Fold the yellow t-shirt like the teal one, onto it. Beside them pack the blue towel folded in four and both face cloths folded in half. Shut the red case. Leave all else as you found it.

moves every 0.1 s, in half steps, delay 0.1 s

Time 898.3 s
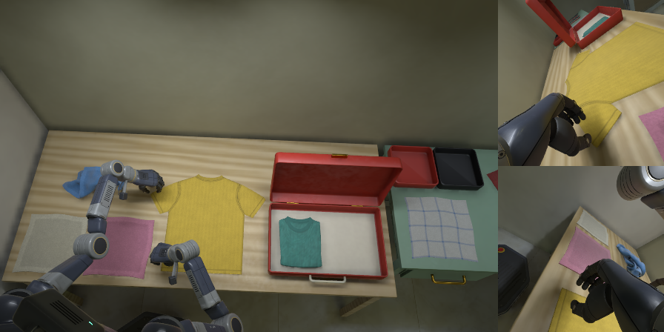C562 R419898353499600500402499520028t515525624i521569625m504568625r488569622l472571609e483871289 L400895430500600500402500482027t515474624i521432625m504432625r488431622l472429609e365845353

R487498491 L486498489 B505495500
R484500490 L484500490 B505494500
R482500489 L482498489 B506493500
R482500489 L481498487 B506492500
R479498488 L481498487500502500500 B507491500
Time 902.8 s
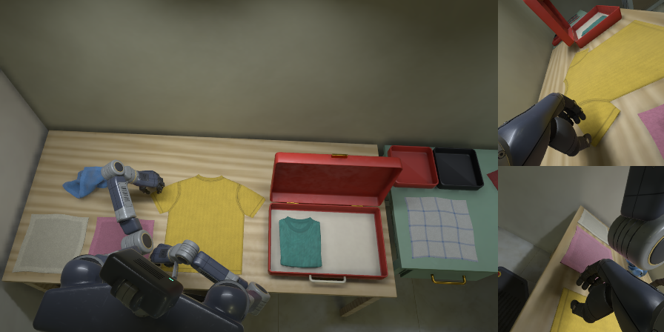C562 R419901353499600500402499520028t515525624i521569625m504568625r488569622l472571609e508879316 L399899430500600500402500483027t515474624i521432625m504432625r488431622l472429609e398867362

R505540497 L505544502
R505534496 L505540502
R503526497 L503530501
R503518497 L502520499
R502510499 L502510499
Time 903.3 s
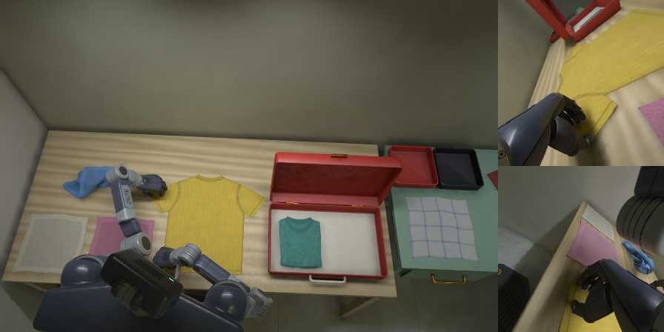C562 R420909352499600500402499520028t515525624i521569625m504568625r488569622l472571609e510879312 L400909431500600500402500483027t515474624i521432625m504432625r488431622l472429609e397869360

hold
hold
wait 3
R503498497
L502498499
hold
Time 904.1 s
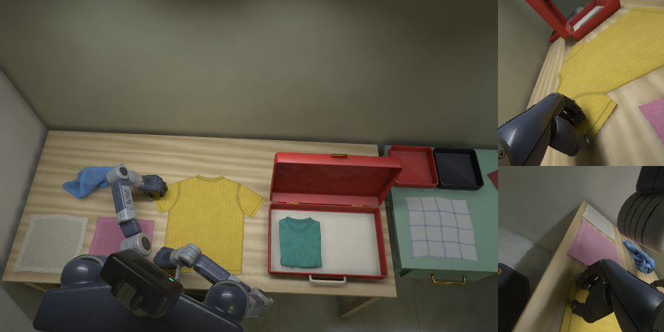C562 R420910352499600500402499520028t515525624i521569625m504568625r488569622l472571609e511879312 L401911432500600500402500483027t515474624i521432625m504432625r488431622l472429609e397869360

hold
hold
R499502498 L499500498
L499504498
R501504497 L499508498
R501504497 L499508498
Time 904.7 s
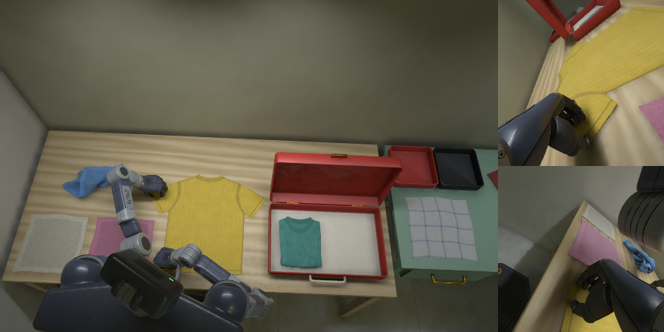C562 R420911352499600500402499520028t515525624i521569625m504568625r488569622l472571609e511879312 L401911432500600500402500483027t515474624i521432625m504432625r488431622l472429609e397869360

R502504499 L501508497
R499504498 L501508497
R499506498 L499510498
L499510498
Lt499501500
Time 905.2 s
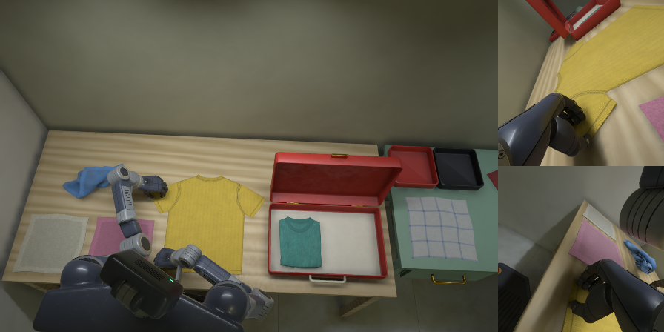C562 R420912352499600500402499521028t515525624i521569625m504568625r488569622l472571609e511879312 L401912432500600501402500483027t515474624i521432625m504432625r488431622l472429609e397869360

R500504500 Lm499499500
L499508498i500499500
Rt500500501
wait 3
R502506499t500503499m500499500r500495500l500494500 Lt500498500i500501500m501500500r500506500l500506500
Rt501508498i500497499m500498499 L501508497t501490498i500505499m501502500
R502504499t501515496i500493499m500496499 L504508498t502480494i500510497m500505498
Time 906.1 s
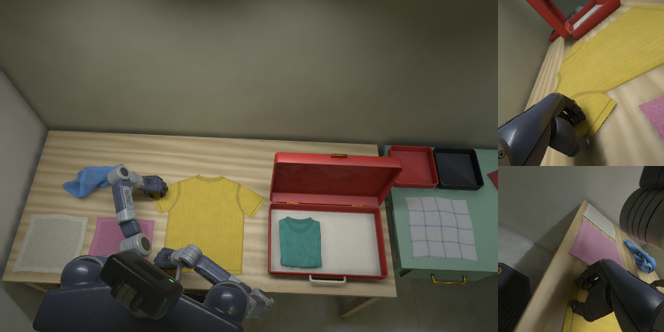C562 R420912352499600500402499521026t515527624i521568625m504568625r488566622l472568609e511879312 L401912432500600500402500483027t515474624i521433625m504432625r488434622l472432609e397869360

R502504499t502522493i500489497m500494498 Lt503471489i500515495m500508497
R504502498t503525490i499487496m500493498r500499500 L501504497t502477491i499513496m500507498r500502500l500502500
R503502497t502519492i499490497m500494498r500498500l500498500 L501504497t501487495m500505500r500502500l500502500
R503502497i500491498m500495499r499497500 L503504497t501487494i499510497m500504500r500503500l500503500
R504502498t502514494i500489497m500495499r499497500l500497500 L504506498t502486494i500512497m500504500r500504500l500504500
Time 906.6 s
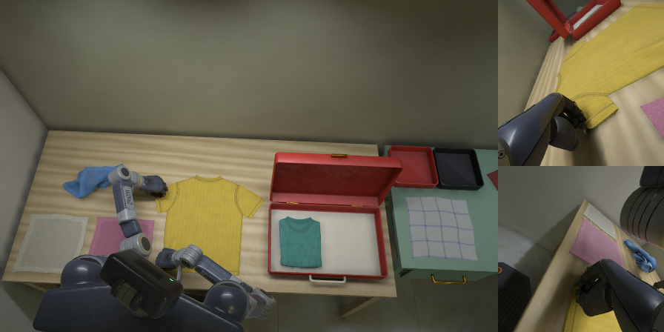C562 R421913352499600500402499520000t516547619i520560623m504561623r488562621l472564609e512878312 L402913432501600500402501483000t516455619i520441623m504441623r488438622l472436609e397869359

R504504498t502515493i500488496m500495499r500497500l500497500 L504508498t502485493i500513496m500504499
R505504497i499487496m500495499r500497500l500497500 L504508498t502484493i500513496r500503500l500503500
Rt502516492m501494498l501497500 L505508497t502483492i500514495m500503499r500503500l500503500
R505506497i499486495r500498500 L505508497
R506506499t503517491i500485495m500494498l500498500 L505508497t502482491i499515495
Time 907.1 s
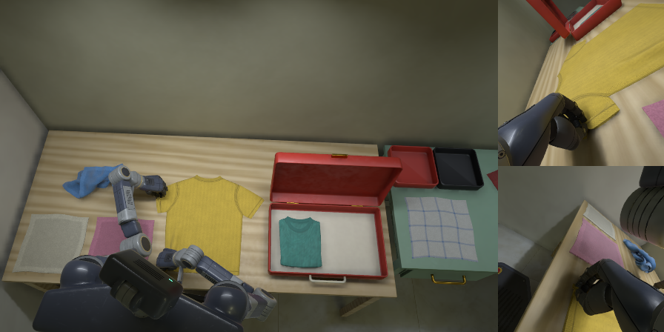C562 R422912352499600500402499520000t516547620i521560624m504558623r487558621l472560609e514878311 L402913432501600501402501482000t517455620i521441624m504445622r488444622l472442609e397869360

R506506499r500499500 Lm500502500r500501500l501501500
Rm500494498r500499500 L505508496m500503500
R504504498t502518491l500499500 Lt502481491i499515495r500501500l500501500
Ri498485495m501494498r500499500 Lt502480490i499516494r500502500l500502500
Rr500499500 Lm501503499
Rt503519490r500498500l500499500 Lt502479490i499516494
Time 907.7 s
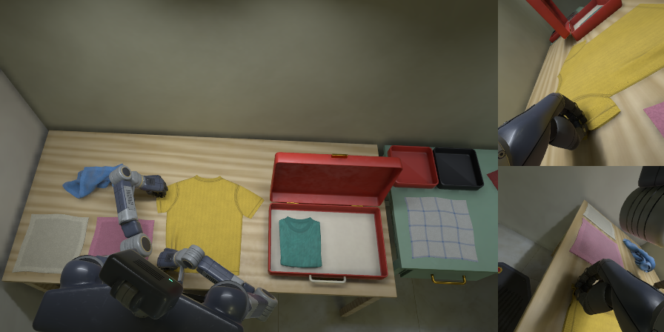C562 R422912352499600500402499521000t516547620i522559625m504557624r487556621l472558609e514877311 L403912432501600501402501482000t517456621i521442624m504447623r488445622l472443609e397869360

Ri499484494m500493498
R502506499 Lr500501500l500501500
Rt503520490m500493497l500499500 Lt502478489i498517493m500504498
Rr500499500
Ri499483494 Lt502478489
hold
Ri499483493
R504504498t503521489m501493497r500499500l501499500 L504504498
R504498500 L508494498499500503500r500501500
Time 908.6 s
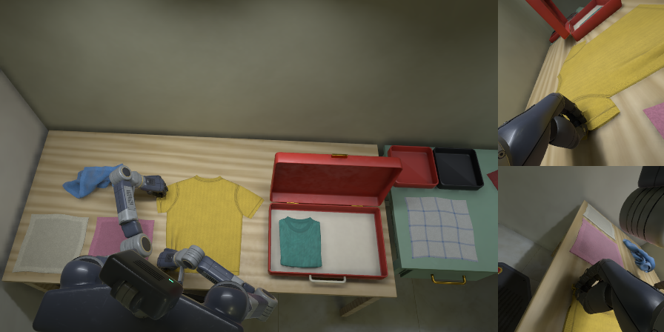C562 R422912352499600500402499521000t515547621i521559625m504556624r487554622l472556609e514877311 L403912432501600500402501483000t516455621i519442625m505447623r488448622l472446609e397869359

R506492499500500500500 L514478498500500504500l500501500
R507484497499500503500 L519462498501500506500i501518493
R508480494500500504500 L522454496501500506500
R507482497502500504500 L526456494500500504500m500505498
R508484498502500504500 L527462496500500504500i498519493
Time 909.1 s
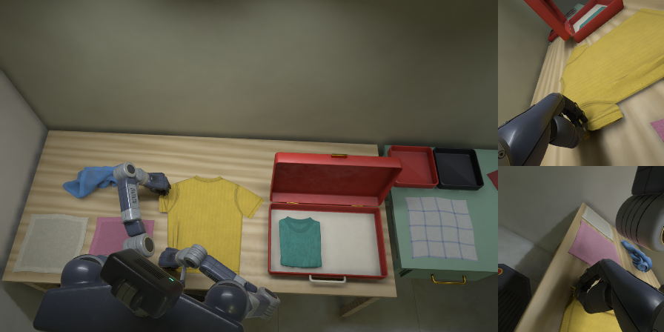C562 R424909352497600500402497520000t515547621i520559625m505556625r487553622l473555609e516877311 L407906432497600500402497483000t517454621i522441625m505447623r488448622l472446609e400868359

R510486498500500504500 L530468497499500507500
R510488498500500504500 L534470497499500507500t501478489m500505498
R512490497501500506500 L537468498501500506500r500501500l500501500
R513490499501500506500 L539470498501500506500i496519492
R513492499499500507500 L544472495501500506500t502477488m501505498r500501500l500501500
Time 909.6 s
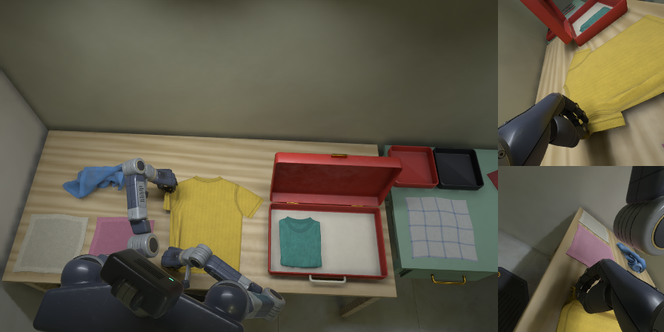C562 R427906352492600500402492520000t515547621i520559625m505556625r487553622l473555609e521875311 L416896432490600500402491482000t517454621i524442626m504448623r488449622l472447609e404866360

R512492497499500507500 L545474497501500506500i497520492
R514494498501500506500 L547476496501500506500
R514494498501500506500 L547480496501500506500m500506498r500501500l500501500
R514496498501500506500 L545486497501500506500
R512498497501500506500 L545492497501500506500i497520491m500506497e524486500
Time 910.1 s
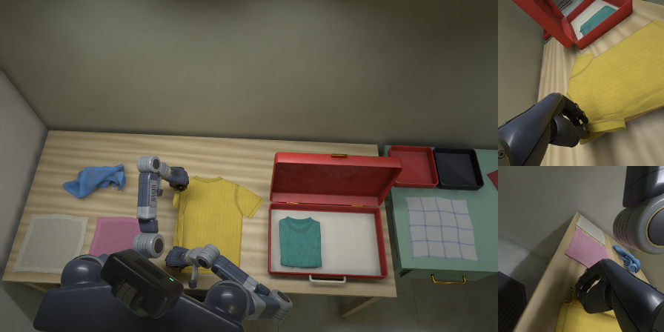C562 R430904351486599500403486520000t515547621i520559625m505556625r487553622l473555609e527871308 L429889431484599500403484482000t517454622i523442626m504448624r488450622l472448609e409864360

R513500499500500509500 L543500498501500506500t502476487
R514500498501500511500 L545506497500500509500
R514504498501500511500 L544512495501500511500i495520492
R514504498501500511500 L544516495502500510500
R514506498501500511500 L545522497502500510500m501506497r500501500
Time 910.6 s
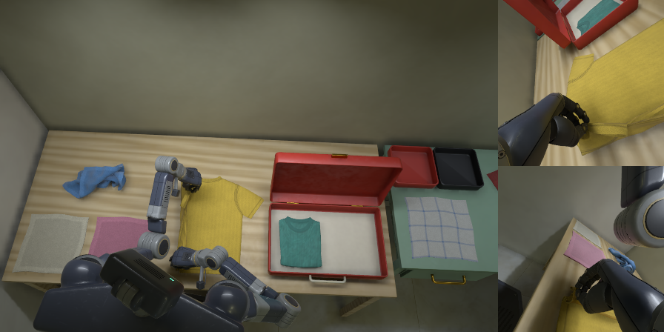C562 R434904351477597501405477520000t515547621i520559625m505556625r487553622l473555609e533867304 L441891431476597500405476482000t518453622i526443626m504448624r488450622l472449609e415861360

R514506498501500511500 L543526498501500511500l500501500
R513508499500500509500 L540528497500500509500
R513508499500500509500 L538528496500500509500
R510508498501500511500 L538526496502500508500
R511508499500500509500 L536528497502500510500
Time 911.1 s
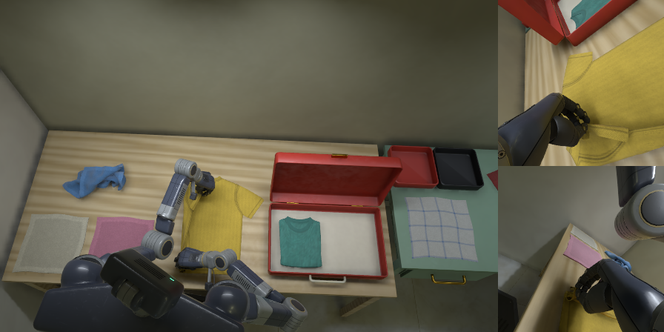C562 R437906351468595501407469520000t515547621i520559625m505556625r487553622l473555609e538863300 L451898431467594500407468482000t518453622i527444626m504448624r488451622l472450609e418859360

R510510498500500509500 L534530497502500508500
R508510498502500508500 L532530498501500506500
R505510497502500508500 L527530496501500506500
R504508498501500506500 L521524497501500506500
R504506498500500504500 L514520498502500504500
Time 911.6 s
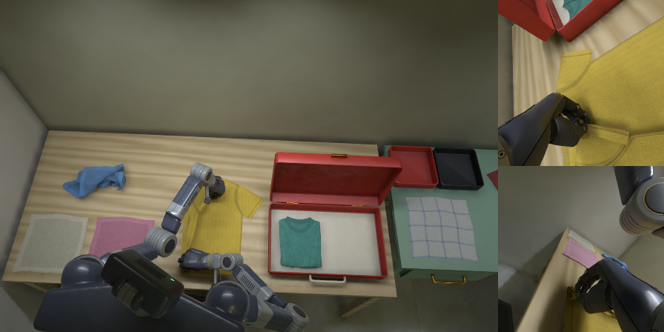C562 R440909351460591501411460520000t515547621i520559625m505556625r487553622l473555609e539862295 L461907430459591501410460482000t518453622i527444626m504448624r488451622l472450609e422855361

R501504497 L508512498
hold
L497498499500500500500
L497498499
hold
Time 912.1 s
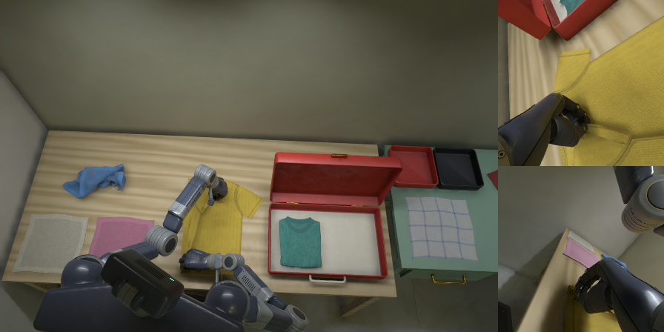C562 R441909351458591501411459520000t515547621i520559625m505556625r487553622l473555609e538862294 L463909430457590501411458482000t518453622i527444626m504448624r488451622l472450609e422853362

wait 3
R497500499
hold
hold
Rt503518491i500484494m500493497 Lt501477488
Rt502514494i500486495m500494498 Lt500484493i494515494m500504499r500498500l500498500
Rt502512495i499488496m500495498 L497498499t498499499i495507497m500498500r500493500l500495500
Rt501507497i499491497m500496498r500501500l500501500 L497496499t498510502i496500499m500495501r500493500l500492500
R498498496t500495501i499497498m500501499r500505500l499505500 Lt498512503i496499499m500494501r500492500
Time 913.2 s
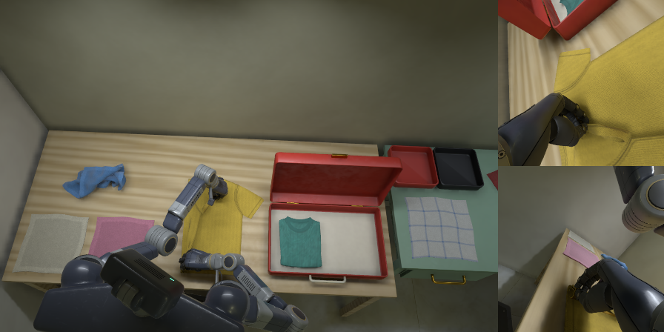C562 R441909351458591501411459520000t515547621i521559625m504556625r487553622l473555609e538862294 L463909430457590501411458482000t516455622i524443626m504446624r488447621l472446609e422853362

Rt500487503i500501500m500503500r500507500l500506500 L497494499t499513503i497495500m500493501r500494500l501494500
R501496497t500486503i499503500m500505500r500507500l500507500 L500494500t500508501i499495500r500495500l500494500
Rt500487502i500505501m500505501r500506500l500506500 L500494500i500496500m500496500r500495500l500494500
R499496498t500493501m500504501r500504500l500505500 L499494498i500497500
R499496498t500496500i500504500m500504500r500504500l500504500 L499492498t500503500i500496500m500497500r500496500l500496500
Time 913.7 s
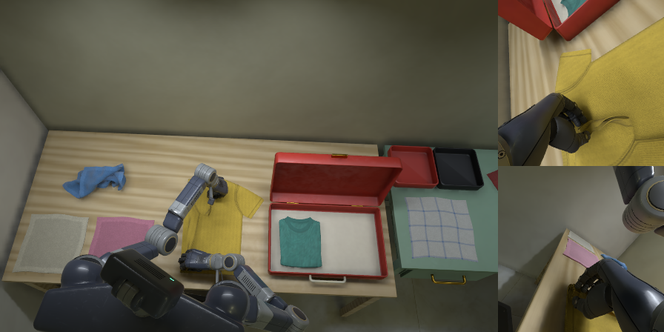C562 R441909351458591501411459520015t515531624i521562625m504562625r487562622l472564609e539862293 L463908430457590501411458482015t515469625i521439625m504438625r488438621l472436609e423852362

R500494500t500497500m500504500r500504500l500504500 L501492497t500503500m500497500r500497500l500496500
R502494499t500496500i500504500m500504500r500505500l500504500 L502492499t500505500i500495500m500495500r500495500l500495500
R501494497i500504500m500503500l500504500 L504492498i500497500m500497500r500497500
R501492497t500495500i500505500m500504500r500504500l500505500 L503492497t500505500i500495500m500495500r500495500l500496500
R502490499499500498500t500497500l500503500 L501490497t500503500m500497500r500497500
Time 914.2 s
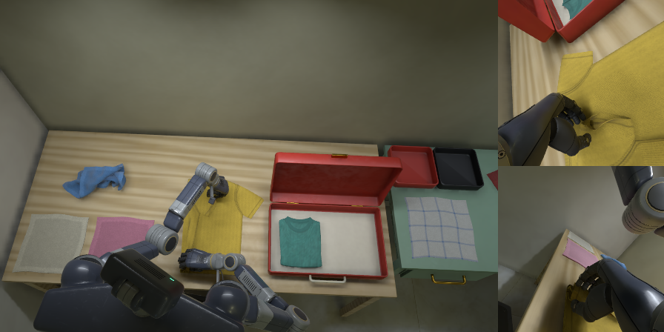C562 R442907351458591501411459520026t515526624i521568625m504567625r487568622l472570609e539861293 L464906430457591501411458482026t515474624i521433625m504433625r488432621l472430609e423852363

R504486498500500491500t500497500i500503500m500503500r500503500l500503500 L497484499500500491500t500503500i500497500m500497500r500497500l500497500
R504480498501500482500 L491476500500500480500
R506468499499498474500 L485466500499500474500
R509458500499500470500 L478456501497500470500
R511454499500500471500 L475450503500500471500e495512494
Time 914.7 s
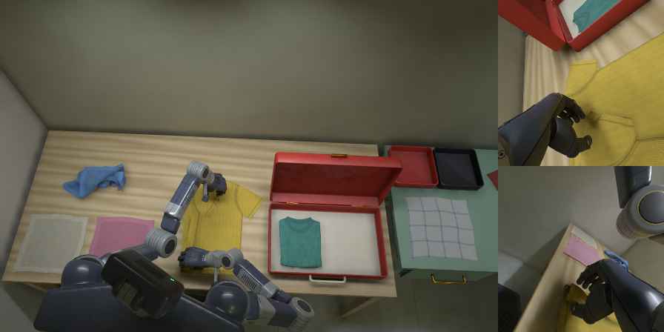C562 R444901351473596500406473519033t515523624i521571625m504571625r487572622l472574609e543857299 L463900431472596501406472482033t515477624i521429625m504429625r488428621l472426609e422855361

R511454499500500476500 L475448503499500474500e497506497
R511462499500500480500 L481456502499500478500
R506472499500502485500 L484468503500500485500
R502486499 L489484501
R499496498499500498500
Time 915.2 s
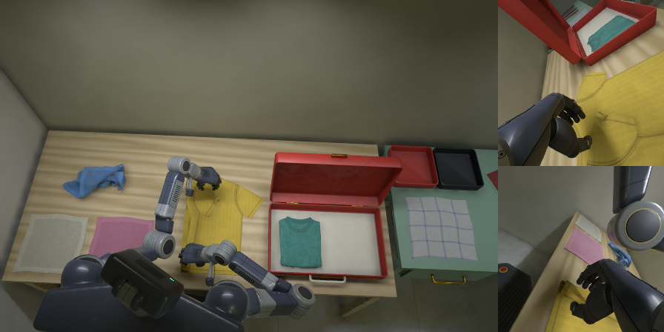C562 R448892351491600501403491520033t515523624i521571625m504571625r487572622l472574609e544854310 L459889432491600501402492482033t515477624i521429625m504429625r488428621l472426609e420858359

L499498498
hold
hold
hold
R482502499499500498500t501503500i500499500m500499500r500498500l500498500 L499504494499500498500t500496500i500502500m500501500r500502500l500502500
R464508499500500496500t501509498i500496499m500498499r500494500l500494500 L499508487500498496500t501490498i500504499m500502499r500505500l500505500
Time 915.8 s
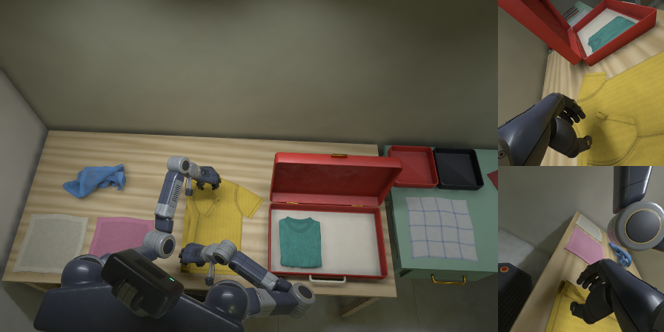C562 R448892351491600500402491520033t515523624i521571625m504571625r487572622l472574609e544854311 L459889432491600500402491482033t515477624i521429625m504429625r488428621l472426609e420857360

R450514501501500493500t500504500i500495500m500495500r500495500l500495500 L500514485499498494500t500497500i500501500m500501500
R441516501501500493500t500503500r500495500l500495500 L499520483499498494500t501491498i500505499m500503499r500505500l501505500
R445520501499500494500i500497500m500496500r500496500l500496500 L501524484501496493500t499501501i500501501m500502501
R453522500499500494500t500502500i500495500m500495500r500495500l500495500 L500528487500496491500t499499501i500503501m500504501r500505500l500506500
R465524501502500495500t500503500m500495500r500496500l500496500 L500528491t499500501i500503500m500504500r500504500
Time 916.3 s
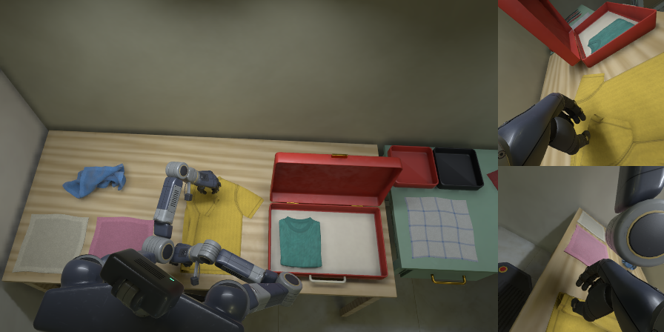C562 R436896352497600500402497520022t515529624i521566625m504566625r487565622l472567609e534862323 L460894428496600500402496480020t516468623i521434625m504432625r488435621l473433609e419862355

R475528498502500495500i500496500m500495500r500497500l500496500 L502532495500498496500t500497500i500506499m500506499r500504500l500504500
R482534499t500503500i500496500r500498500 L503538497t500496500i500506500m500506500
R487538500t500503500i500496500m500497500r500498500 L501542497t500496500r500502500
R490532498t500503500 L501538497t500497499i500501500m500501500l500501500
R495524498 L502530499t501489497i500505498m500503499
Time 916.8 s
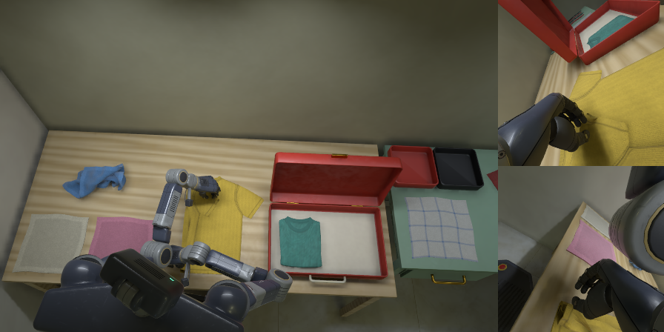C562 R429904352501600500402501520012t515533624i521559625m504559625r487560622l472561609e527866325 L461904427500600500402500479011t515466624i521440626m504440626r488440622l472438609e417865352

R502514499t500508498i500495499m500497499 L506518499t500497499i500503499m500502499
R510506498t500501500i500499500m500499500 L508508498t500495498i500504499m500503499
R521502497t500504499i500498499m500499500 L513504499t501493498i500505499m500503499
R525500497t499497501i500503500m500502500 L515502500t501494498i500504499m500502499r500506500l500505500
R530500497 L517502499t500497499i500502499m500501500
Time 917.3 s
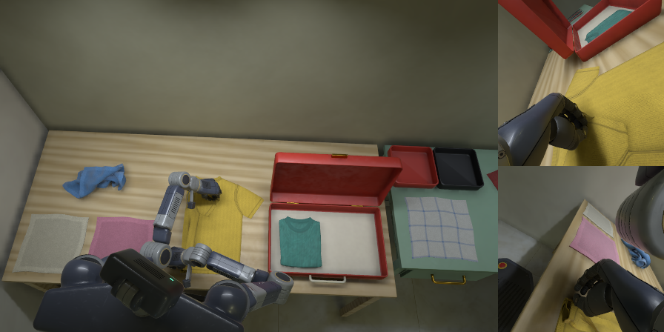C562 R431908352500600500402500520004t515538623i521556625m504557625r487559622l472561609e529865323 L463909428500600500402500479000t516458622i521446624m504443624r488441621l472439609e417865352

R532500498i500502501m500501500 L517502499t499508502i500496501m500498501r500499500l500499500
R531502496 L517500499t499508503
R530502497 L517500499m500498501
R532502498 L520498500
R536502497 L522498499
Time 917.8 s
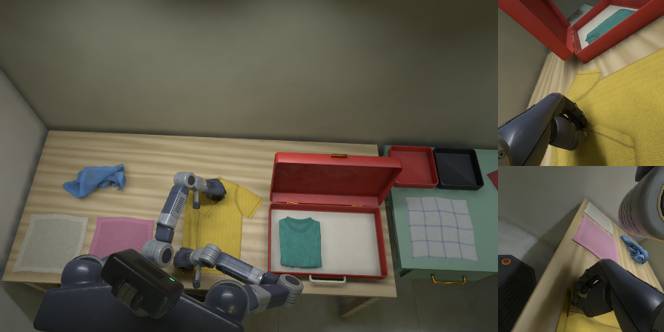C562 R440909352500600500402500520008t515535624i521558625m504558625r487559622l472561609e537860319 L468910428500600500402500479007t515464624i521442625m504442625r488442622l472440610e418864353

R539502498 L523498498
R538502496 L523500498
R534502497 L520498500
R530502497 L515498500
R523502498 L512498501
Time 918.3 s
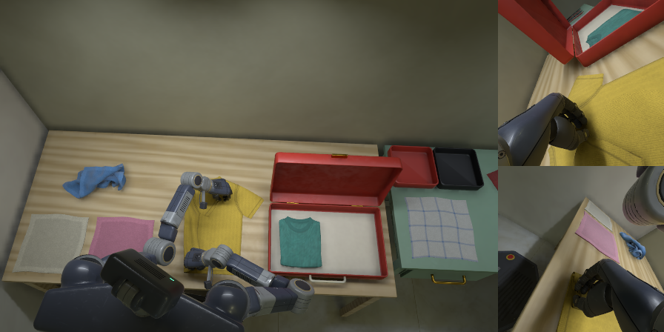C562 R450909352500600500402500520008t515535624i521558625m504558625r487559622l472561609e545853314 L474910428500600500402500479007t515464625i521442625m504442625r488441622l472440610e420861354

R519500498t500498500i500503500m500503500r500502500l501502500 L509498500t500503500i500498500m500497500r500497500l500497500
R513494499 L502490504500498500500
R505484497t500496500i500504500m500504500r500504500l500504500 L495480504500496500500t500504500i500497500m500497500r500497500l500497500
R504470498i500503500 L488466508500494500500t501503500i500496500m500497500r500497500l500497500e509494500
R504460498t500495500i500504500m500504500r500504500l500504500 L485454509500494500500t501503500i500496500m500497500r500497500l500496500
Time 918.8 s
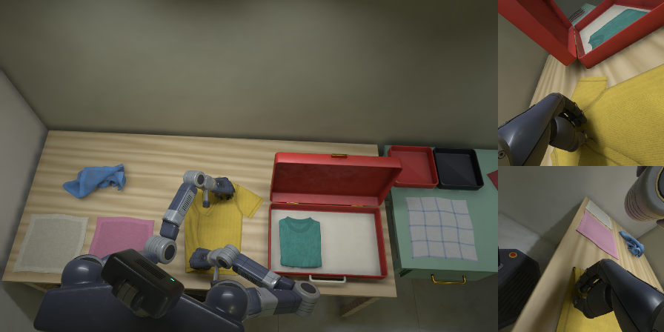C562 R455908352500600500402500520013t515533624i521561625m504561625r487561622l473564609e548849311 L476908429500600500403500477013t514467625i521440625m504439625r488438622l472437610e421860356

R502454499r500503500 L485444511t500503500i500496500m500497500r500497500
R499454498t500497500i500503500m500503500r500503500l500503500 L483444510500496500500t500503500i500497500m500497500r500497500l501497500
R499462498 L484456508500496500500
R499474498 L487468506500496500500
R497486499 L493482503t500501500
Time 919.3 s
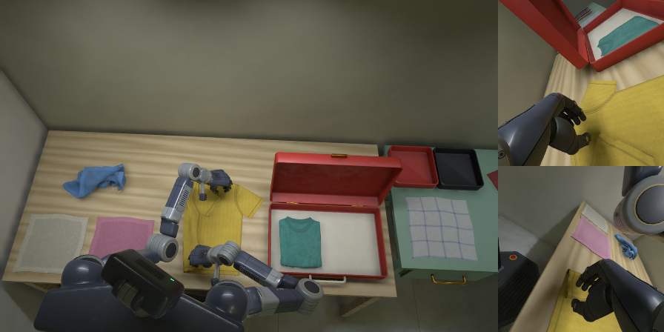C562 R456897352500600500402500520023t514528624i521566625m504566625r487566622l472569609e550845313 L472895432500600500404500473022t515472625i521434625m504434625r488434622l473432610e423858357

L496492500
hold
hold
L497500497
R494500496 L494500496 B501499500
R489500496 L489498496 B502496500
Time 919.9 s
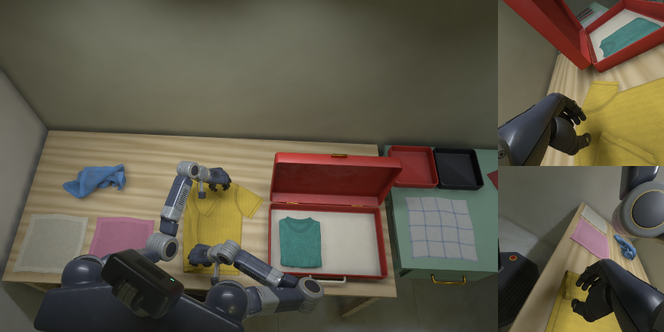C562 R456895352500600500402500520023t514528624i521566625m504566625r487567622l472569609e550844313 L472893433500600500404500472023t515473625i521434625m504434625r488433622l473432610e423857357

R486498493 L485498496 B503494500
R483498492 L481500493 B504492500
R478500490 L478500490 B505490500
R473500490 L475500489 B506488500
R471500489 L473498490 B507487500
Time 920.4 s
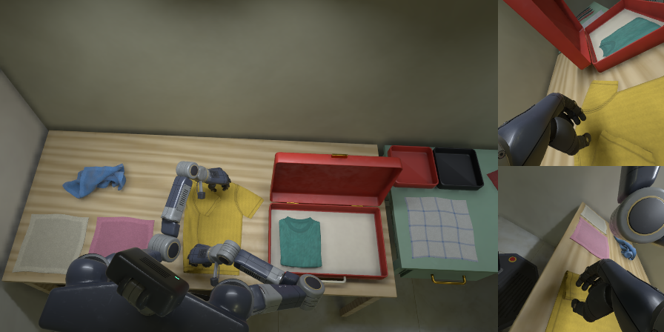C562 R456895351500600500402500520023t514528624i521566625m504566625r487567622l472569609e552847317 L471893432500600500404500472023t515473625i521434625m504434625r488433622l473432610e425860357

R471498489 L471498489 B507487500
R471498489 L471498489 B507487500
R472498491 L472498491 B506488500
R473500490 L473498490 B506489500
R478500490 L476498491 B505491500
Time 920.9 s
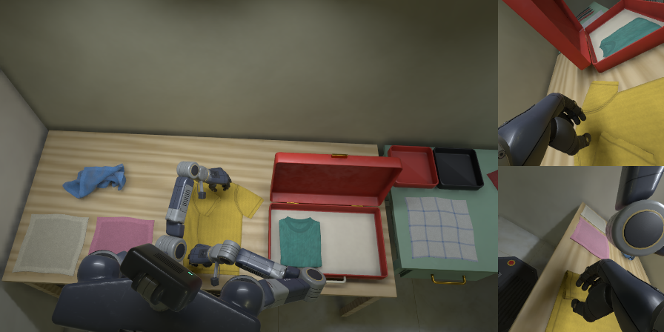C562 R456895352500600500402500520023t514528624i521566625m504566625r487567622l472569609e555852324 L472893433500600500404500472023t515473625i521434625m504434625r488433622l473432610e430863357

R483500492 L481500493 B504493500
R487500495 L487500495 B502495500
R489498496 L491498495 B501497500
hold
hold
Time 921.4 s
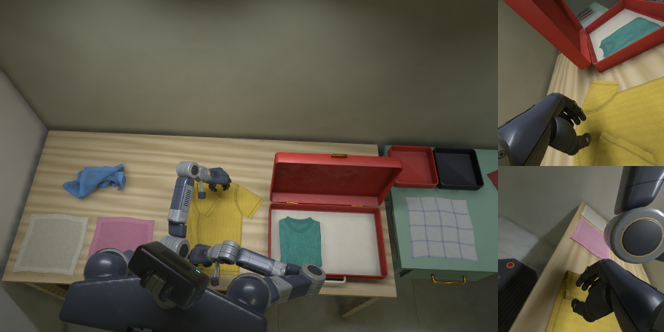C562 R456895352500600500402500520023t514528624i521566625m504566625r487567622l472569609e555855328 L472893432500600500404500472023t515473625i521434625m504434625r488433622l473432610e433865357

hold
hold
R491500500 L476500505500502500500
R482500499500498500500 L452500511500504500500
R476502500500496500500 L431502519500504500500
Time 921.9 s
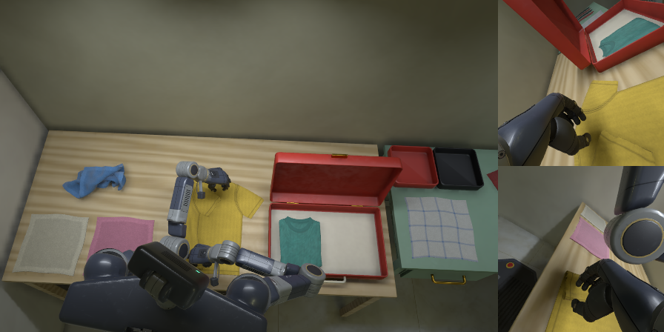C562 R455895351500600500402500520023t514528624i521566625m504566625r487567622l472569609e555855328 L470893433499600500404499473023t515473625i521434625m504434625r488433622l473431610e432865358

R472504502500496500500t501499500 L422506521500506500500m500499500r500499500
R470508503500496500500 L422510521500508500500
R472510502500496500500 L429512518500508500500
R473510499500496500500 L439512515502506499500
R473510499500496500500 L448514516502506499500
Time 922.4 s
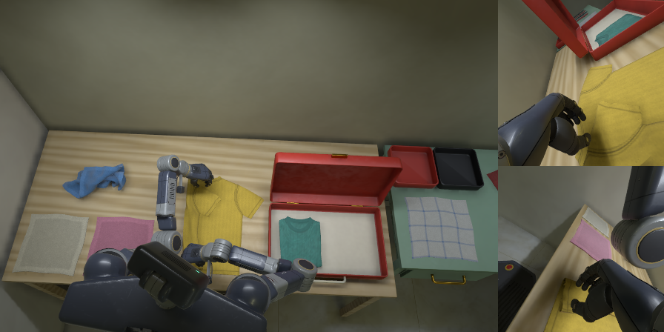C562 R448897352500600500401500516024t515527624i521566625m504566625r487567622l472569609e549859334 L450895438500600500402500478024t515473625i521434625m504433625r488433622l473431610e425865364

R476514500501496502500 L458518513500506500500
R476518500 L464520512
R478522499500498500500 L469526510500502500500
R479526499 L477532506
R486526498 L486532504
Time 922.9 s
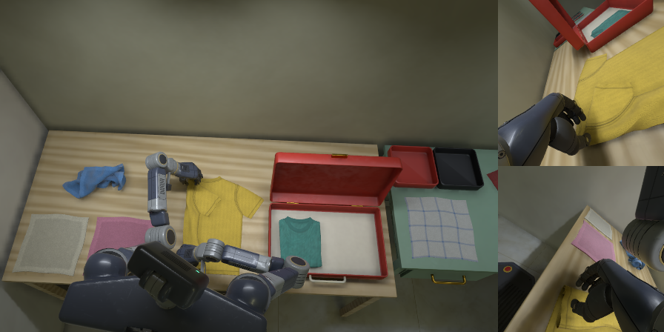C562 R442901353500600500401500513024t515527624i521566625m504566625r487567622l472569609e543862337 L439901442500600500402500482024t515473625i521434625m504433625r488433622l473431610e419864367

R494526496 L494528501
R499522498 L499522498e504500498
R502518499 L501518497
R501514497 L501512497
R499510498 L499508498
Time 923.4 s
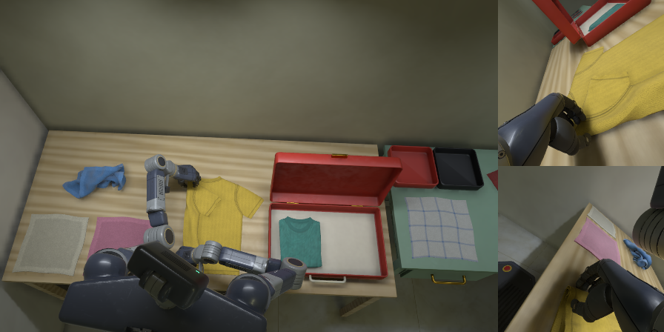C562 R440908353500600500401500513024t515527624i521566625m504566625r487567622l472569609e541864336 L437908443500600500402500483024t515473625i521434625m504433625r488433622l473431610e418865367

L499504498
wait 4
R499500498
L501498497
hold
hold
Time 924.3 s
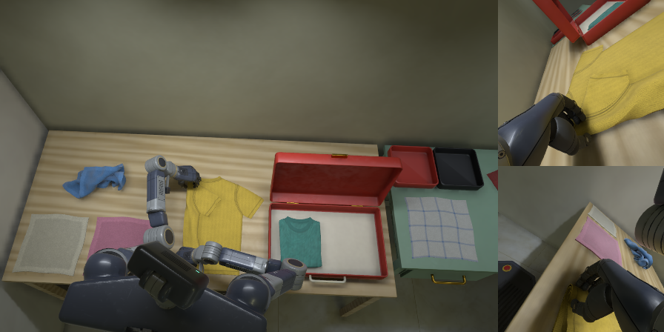C562 R440910353500600500401500513024t515527624i521566625m504566625r487567622l472569609e541864335 L437910443500600500402500482024t515473625i521434625m504433625r488433622l473431610e418865367

hold
L499500498
R499502498 L499504498
R499504498 L499506498
L499506498
L499506498
R501502497 L501506497
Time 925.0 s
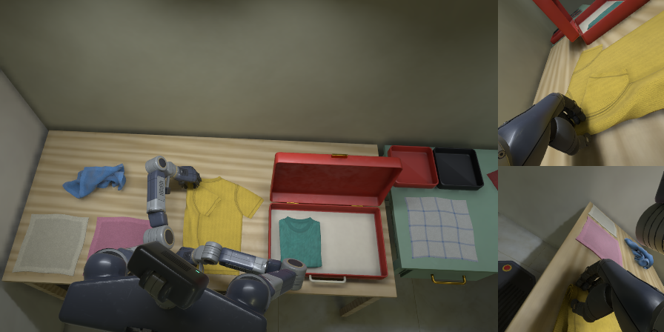C562 R440910353500600500401500513024t515527624i521566625m504566625r487567622l472569609e541864335 L437911443500600500402500482024t515473625i521434625m504433625r488433622l473431610e418865367

R501504497 L501506497
L499506498i500499500
R500502500 L499506498
R498504501 L499506498i500498501
hold
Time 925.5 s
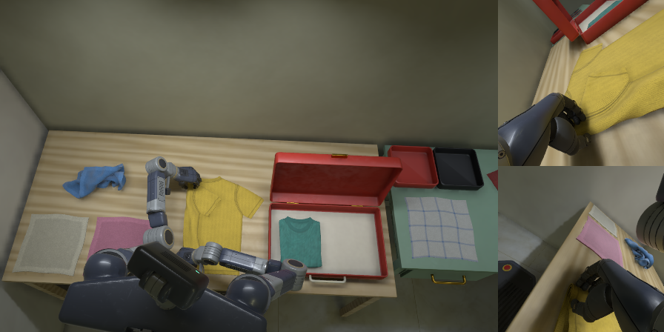C562 R440911352500600500401500513024t515527624i521566625m504566625r487567622l472569609e542864335 L437912443500600500402500482023t515473625i521435625m504434625r488433622l473431610e418865367

Lm500499501
Li500497501
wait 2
R499502498t499500501 Li500496501
Lm500498501
R502504499
Li500496501
R500504500 Li500495501m499498501
